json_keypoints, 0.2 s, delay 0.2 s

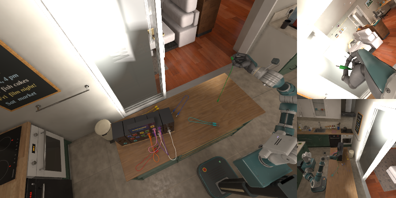R 584 -74 1581, 65 76 -6, 76 -65 2, 1, tips 18 34 106, 21 56 108, 6 45 63, -10 43 56, -22 42 51. Base. Camera 167 549 2213, 53 -9 -84, -39 -91 -14
{"arm": {"points": [505.7, -164.8, 1587.3, 575.7, -67.0, 1580.4, 591.8, -80.7, 1580.9], "thumb": [17.8, 34.4, 106.4], "index": [20.7, 55.6, 108.3], "middle": [6.2, 45.5, 62.5], "ring": [-10.0, 42.8, 56.0], "little": [-21.8, 41.7, 50.7]}, "base": [0.0, 0.0, 0.000]}

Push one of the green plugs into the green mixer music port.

{"arm": {"points": [496.2, -159.3, 1646.4, 571.3, -65.3, 1651.0, 585.8, -79.0, 1651.0], "thumb": [18.9, 45.4, 100.6], "index": [20.6, 45.0, 101.5], "middle": [6.2, 45.6, 62.6], "ring": [-10.1, 42.4, 56.0], "little": [-21.4, 41.7, 50.6]}, "base": [-0.1, -0.1, 0.000]}
